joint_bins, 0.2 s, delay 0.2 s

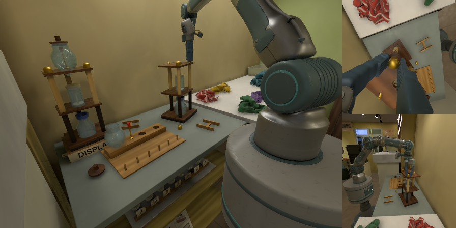R joints 1 39 61 -1 81 -77, 692 -15 361, -1 -1 -100, -97 23 1, 25. Torso joints 197. Base. Camera -227 411 453, 87 -27 -41, -32 -95 -6

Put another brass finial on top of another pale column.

127 130 125 129 129 214 59 128 128 128 128
